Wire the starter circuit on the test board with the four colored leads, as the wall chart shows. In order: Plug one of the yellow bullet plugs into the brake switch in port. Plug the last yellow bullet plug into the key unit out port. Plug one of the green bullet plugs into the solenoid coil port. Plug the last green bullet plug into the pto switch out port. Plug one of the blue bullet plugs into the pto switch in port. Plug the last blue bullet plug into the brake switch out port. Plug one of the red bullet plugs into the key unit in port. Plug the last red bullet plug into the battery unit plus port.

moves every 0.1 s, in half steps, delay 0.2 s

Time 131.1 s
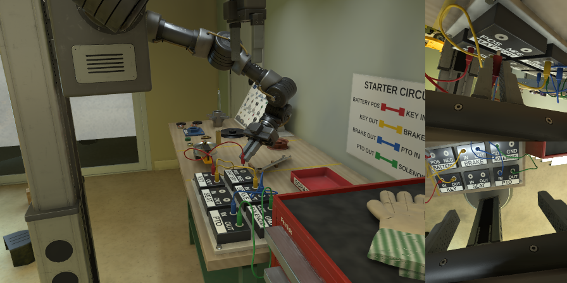C517 R518513438500600500529500404110e525414381 L522595502440562450564501423011e510510535

hold
hold
hold
hold
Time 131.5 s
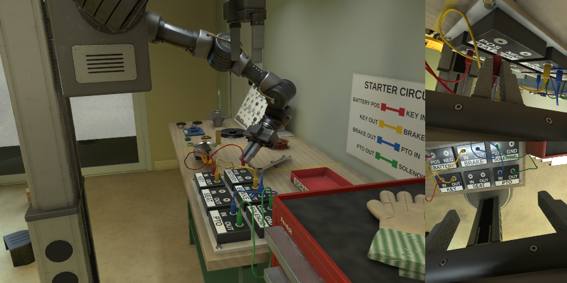C517 R518513438500600500529500404110e525414381 L522596501440562450564501423011e510511535

hold
hold
hold
hold
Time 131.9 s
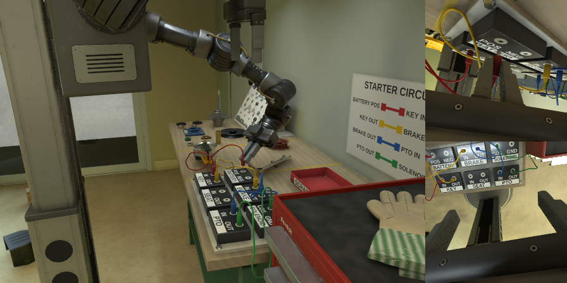C517 R518513438500600500529500404110e525414381 L522596501440562450564501423011e510511535

L500506500
L501514502497500499500
L500516500
L500514500
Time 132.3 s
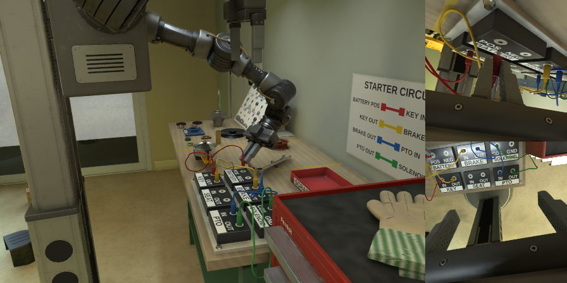C517 R518513438500600500529500404110e525414381 L522597502440562450564501423011e510511534

L500514500
L500516500
L500518500
L500522500
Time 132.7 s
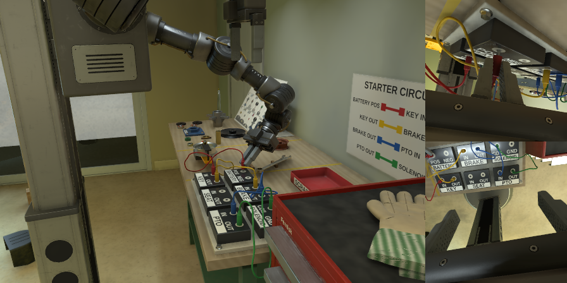C517 R518513438500600500529500404110e525414381 L522600502440561449564499423011e509513533

L500526500
L500528500
hold
hold
